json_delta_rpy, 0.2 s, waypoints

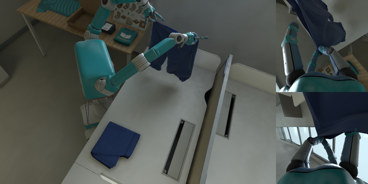R 750 -181 541, 95 10 -31, 16 69 71, 0, tips 0 -3 123, 75 0 122, 0 5 121, -83 0 119. L 520 75 543, 51 -28 -81, -69 -70 -19, 0, tips 0 -4 121, 76 0 121, 0 -11 127, -85 0 118. Base. Camera -40 -1001 1392, 23 50 -84, 94 -32 7

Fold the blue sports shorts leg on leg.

{"right": {"position": {"x": 0.2, "y": -0.3, "z": 0.3}, "rotation": {"roll": -0.1, "pitch": -0.2, "yaw": 0.0}, "thumb": {"thumb_x": 0.0, "thumb_y": 30.7, "thumb_z": -28.7}, "index": {"index_x": -0.4, "index_y": 0.0, "index_z": -0.9}, "middle": {"middle_x": 0.0, "middle_y": -36.7, "middle_z": -39.3}, "ring": {"ring_x": -1.7, "ring_y": 0.0, "ring_z": -1.5}}, "left": {"position": {"x": -0.6, "y": 0.4, "z": 0.6}, "thumb": {"thumb_x": 0.0, "thumb_y": -27.4, "thumb_z": -26.4}, "index": {"index_x": 0.1, "index_y": 0.0, "index_z": 0.0}, "middle": {"middle_x": 0.0, "middle_y": 48.2, "middle_z": -53.3}, "ring": {"ring_x": -0.2, "ring_y": 0.0, "ring_z": 0.1}}, "base": {"forward": -0.2, "left": 0.0, "turn_left": 0.0}}
